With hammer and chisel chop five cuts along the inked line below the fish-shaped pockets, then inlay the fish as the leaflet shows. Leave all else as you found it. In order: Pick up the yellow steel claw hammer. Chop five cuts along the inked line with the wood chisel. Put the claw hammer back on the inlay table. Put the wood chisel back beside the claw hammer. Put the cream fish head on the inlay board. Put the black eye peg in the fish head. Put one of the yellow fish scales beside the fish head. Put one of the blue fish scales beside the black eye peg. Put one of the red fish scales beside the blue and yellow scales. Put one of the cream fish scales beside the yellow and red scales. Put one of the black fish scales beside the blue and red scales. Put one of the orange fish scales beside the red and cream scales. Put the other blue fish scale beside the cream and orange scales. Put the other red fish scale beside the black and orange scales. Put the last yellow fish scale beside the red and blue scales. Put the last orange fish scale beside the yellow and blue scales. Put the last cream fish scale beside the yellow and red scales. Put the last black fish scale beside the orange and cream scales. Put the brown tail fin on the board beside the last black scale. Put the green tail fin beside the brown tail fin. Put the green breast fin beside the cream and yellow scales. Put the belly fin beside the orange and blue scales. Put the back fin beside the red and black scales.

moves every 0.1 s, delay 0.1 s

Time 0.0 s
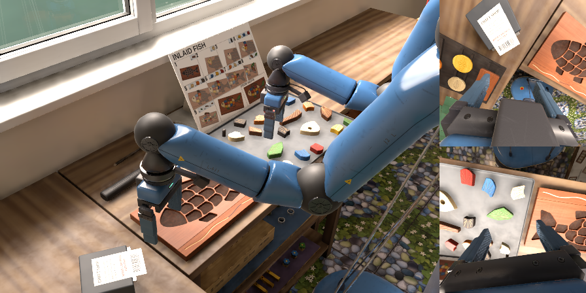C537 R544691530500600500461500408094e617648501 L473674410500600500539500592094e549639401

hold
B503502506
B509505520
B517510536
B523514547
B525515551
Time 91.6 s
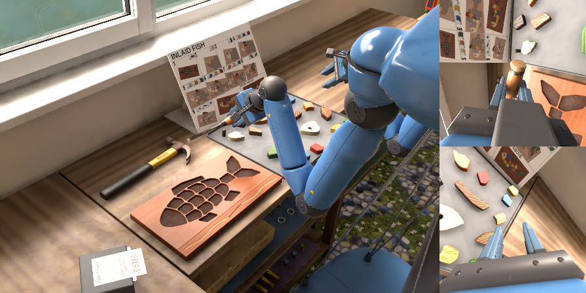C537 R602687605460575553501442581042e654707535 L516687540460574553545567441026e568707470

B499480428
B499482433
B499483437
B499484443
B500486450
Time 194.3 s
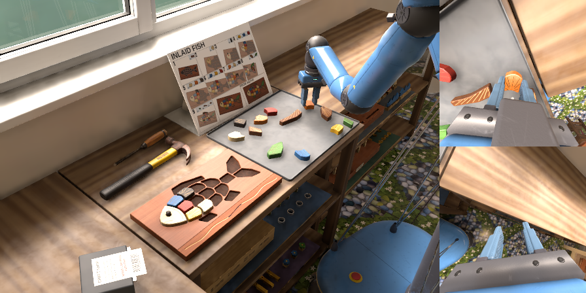C537 R666675638480587544516458589042e701675556 L587714609500600501598500520034e605664532

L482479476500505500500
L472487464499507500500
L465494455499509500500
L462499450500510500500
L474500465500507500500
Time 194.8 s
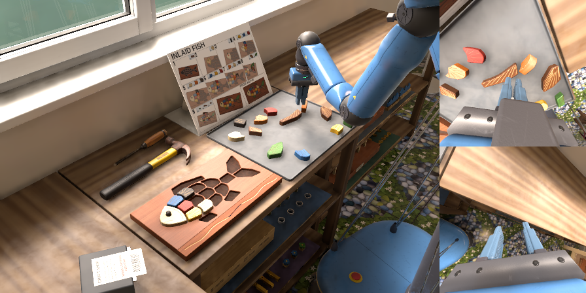C537 R665675638480587544516458589042e701675556 L574706592501600501600499508002e603668522

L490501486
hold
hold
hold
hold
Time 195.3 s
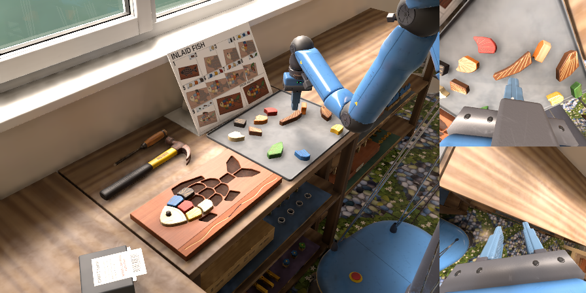C537 R666675638480587544516458589042e701675556 L569706585501600501600499503000e602670516

L504505510503503501532
L511510521505507502500
L520508529502511502500
L526504532498513500500
L525502529497512499500
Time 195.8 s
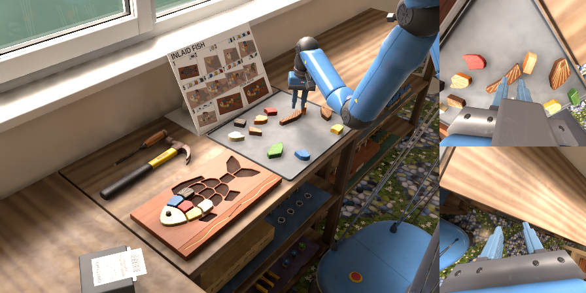C537 R666675638480587544516458589042e701675556 L575710595499600504600502491029e603670519

L519501522497509499500
L510500512498505500500
hold
hold
hold
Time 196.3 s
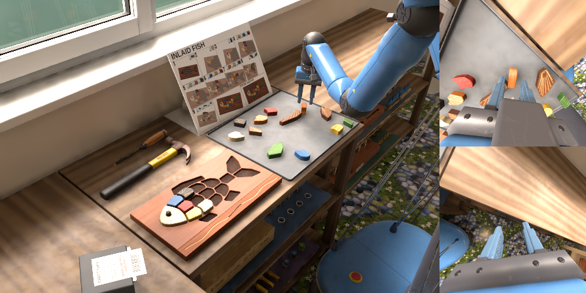C537 R666675638480587544516458589042e701675556 L582710603500600499598500480032e604666528

L500505500501500499500
L500510501
L500511500
L500509500
hold
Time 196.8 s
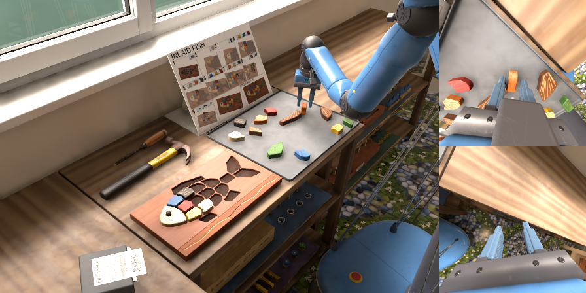C537 R666675638480587544516458589042e701675556 L582714603501600500598500480032e604666527

hold
hold
L501500500500500500468
hold
L500500499
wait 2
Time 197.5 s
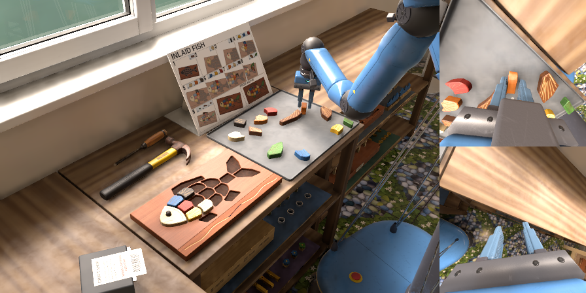C537 R666675638480587544516458589042e701675556 L582715603500600500598500480019e604666527

hold
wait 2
L500485501
L500473503500500498500
L500478514500500487500
L500488525499500476500
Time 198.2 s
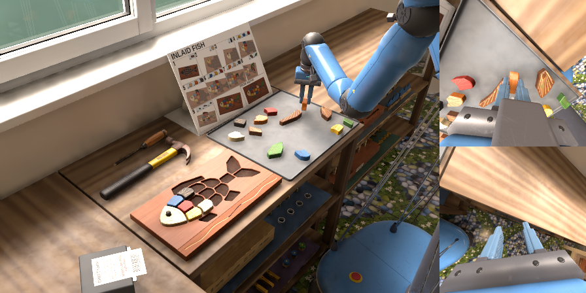C537 R666675638480587544516458589042e701675556 L582709604502600501598499479017e604666528

L500492527498500472500
L502492521497500472500
L504495509495500473500
L505499499493500475500
L506507488493501480500
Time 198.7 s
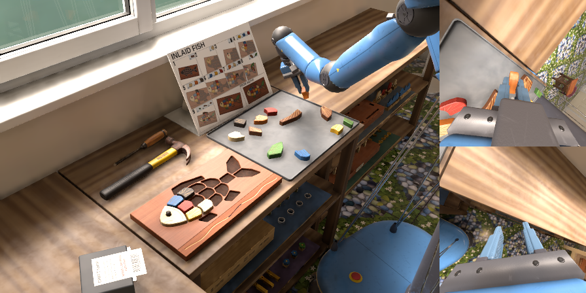C537 R665675638480587544516458589042e701675556 L583704615549587495585451481017e589651545

L506515481493502486500
L505514485495502492500
L502505494
L500500499
hold
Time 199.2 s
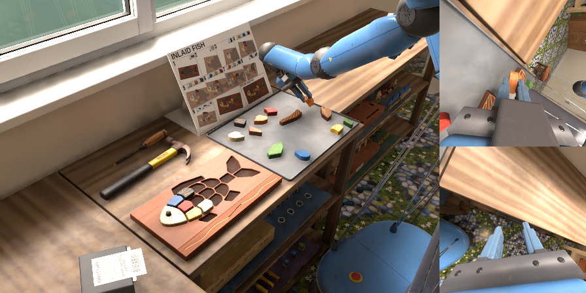C537 R665675638480587544516458589042e701675556 L586709608568572486571431485017e583645549

hold
L500505500
L500510501499500500500
L500511501
L500510500
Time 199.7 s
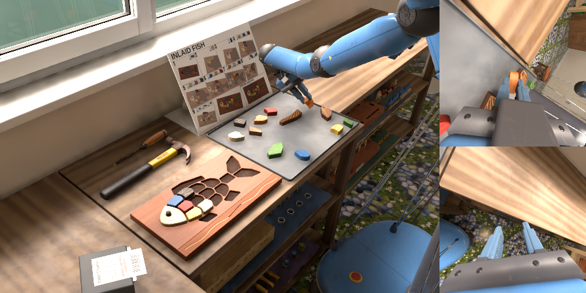C537 R666675638480587544516458589042e701675556 L586712608568572485571431485017e582643551

L500508500
L500504500
L500502500
hold
hold
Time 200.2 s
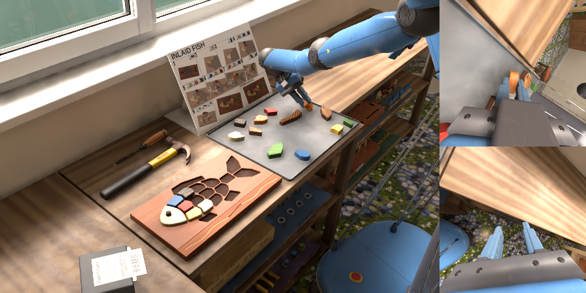C537 R666675638480587544516458589042e701675556 L586715609567572485571431485017e581639553

L500500499500500500510
L500500499500500500508
hold
hold
L500500500
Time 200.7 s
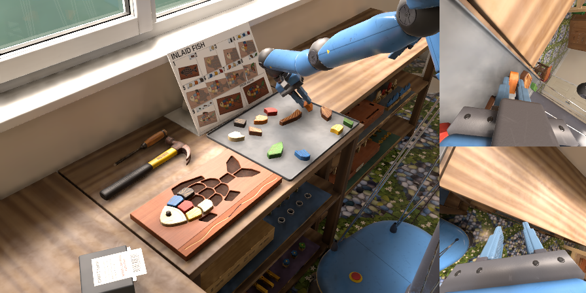C537 R666675638480587544516458589042e701675556 L586715608568572486571431485024e581639553

L497496501
L493492502
L490489503
L489487503
L489482502
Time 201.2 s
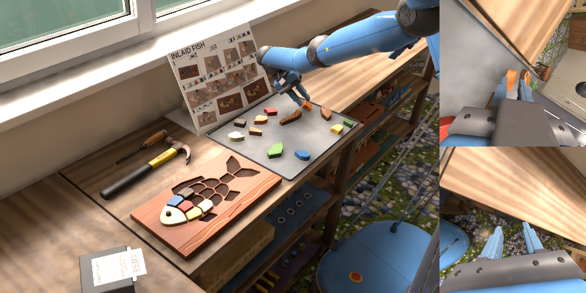C537 R666675638480587544516458589042e701675556 L583712609567572486571431485025e579637554

L490477502
L494483501
L499493499
hold
hold
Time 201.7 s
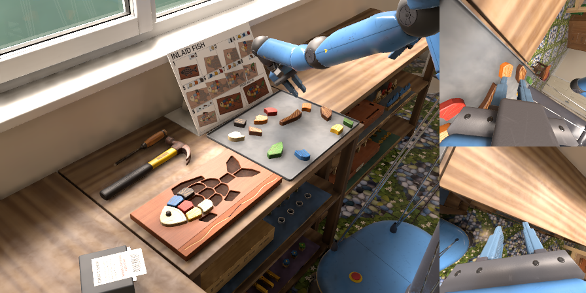C537 R666675638480587544516458589042e701675556 L579704610567573486571431485025e578638552

L502505502501501506523
L503509504503502513500
L505511502504502519500
L506510501505502523500
L508508498506502524500
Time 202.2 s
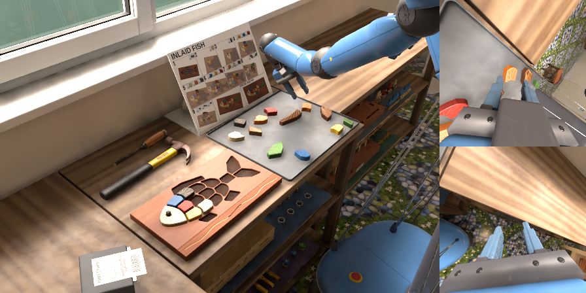C537 R665675638480588544516458589042e701675556 L580708611553584487582445482048e585647548

L508505496506501524500
L508503494506501524500
L508502493507501523500
L506506495506501517500
L504509497503500510500
